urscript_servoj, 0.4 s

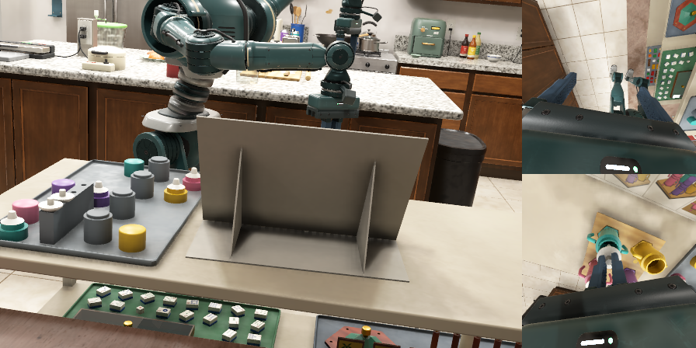R joints 80 41 -74 66 -101 96 58, 575 -324 162, 0 -1 -100, -58 -82 1, 11. L joints -22 127 34 117 123 -80 42, 372 282 310, 0 0 -100, 0 -100 0, 110. Torso joints 450. Base. Camera 1041 -1583 494, -43 85 -29, 88 47 8
servoj([1.3918, 0.7237, -1.2874, 1.1496, -1.7661, 1.6699, 1.0149]) # right
rq_move(230) # right
servoj([-0.3908, 2.2181, 0.5875, 2.0441, 2.1485, -1.3962, 0.7364]) # left
rq_move(0) # left
set_torso([0.450])
set_base([0.000, 0.000, 0.0000])

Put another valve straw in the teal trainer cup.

servoj([1.3695, 0.7260, -1.2916, 1.1506, -1.7725, 1.6430, 1.0131]) # right
rq_move(255) # right
set_base([0.000, 0.000, 0.0001])
